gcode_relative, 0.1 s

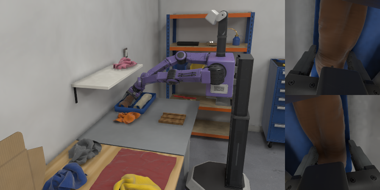R 754 -125 46, 59 0 -81, 81 -1 59, 72. L 751 11 43, 59 0 -81, -81 1 -59, 72. Base. Camera 57 1772 732, 29 -90 -32, -95 -30 -3

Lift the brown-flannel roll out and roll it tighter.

T1 G91 G1 X-1.9 Y-0.3 Z-1.8 A0.0 B0.0 C0.0 S65.8
T2 G91 G1 X-1.5 Y0.8 Z-1.2 A0.0 B0.0 C0.0 S65.7
